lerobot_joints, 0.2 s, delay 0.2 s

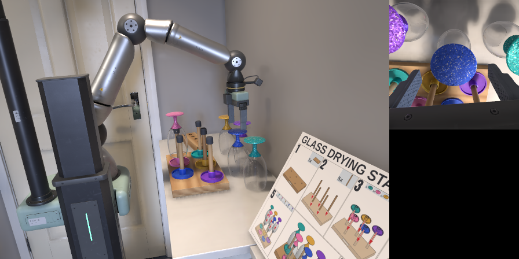R joints 74 25 -21 94 10 63 -14, 40 -526 207, 0 -1 -100, -99 -11 0, 92. Torso joints 481. Base. Camera -923 -211 489, 95 -15 -28, -18 -98 -8
{"j1.pos": 74.0, "j2.pos": 25.2, "j3.pos": -21.3, "j4.pos": 93.7, "j5.pos": 10.4, "j6.pos": 62.7, "j7.pos": -14.5, "grip.pos": 84, "t1.pos": 481.4, "forward.pos": 0.0, "left.pos": 0.0, "turn_left.pos": 0.0}

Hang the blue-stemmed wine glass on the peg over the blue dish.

{"j1.pos": 74.1, "j2.pos": 26.1, "j3.pos": -21.2, "j4.pos": 94.9, "j5.pos": 10.8, "j6.pos": 60.7, "j7.pos": -14.8, "grip.pos": 84, "t1.pos": 481.4, "forward.pos": 0.0, "left.pos": 0.0, "turn_left.pos": 0.0}
